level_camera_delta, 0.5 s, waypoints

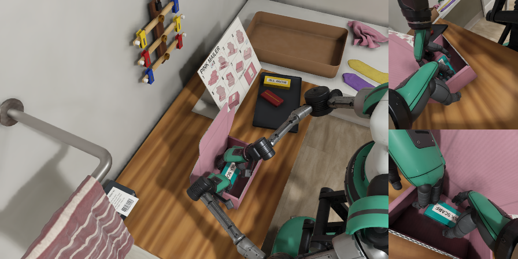R 103 1145 690, 0 100 -1, -88 1 48, 77, tips 15 1 124, 24 94 125, 7 92 125, -10 41 65, -21 39 59. L 59 1142 579, 3 100 -3, -59 0 -81, 39, tips 15 -20 124, 21 -73 126, 4 -74 125, -12 -73 121, -27 -76 109. Base. Camera 1195, -3 79 62, 100 4 0

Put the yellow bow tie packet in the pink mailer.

R518420538500511500501t500500500i500499500m500501500r500499500l500500501 L500500500500500500499t500500500i500500500m500500500r500500500l500500501 B500500500
